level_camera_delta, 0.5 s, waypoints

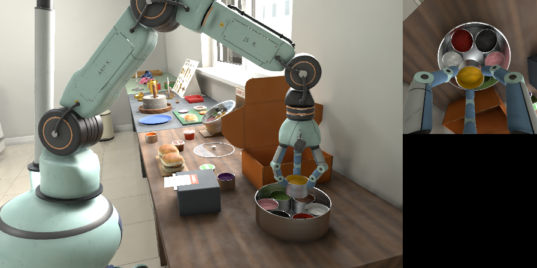R 211 332 661, 0 100 0, -69 0 72, 49, tips 0 -33 146, 28 16 146, -28 17 146. Base. Camera 444, -2 30 95, 100 5 0

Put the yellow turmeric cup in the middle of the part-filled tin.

R487500494500500501486t500508497i489494497m512493496 B499500500
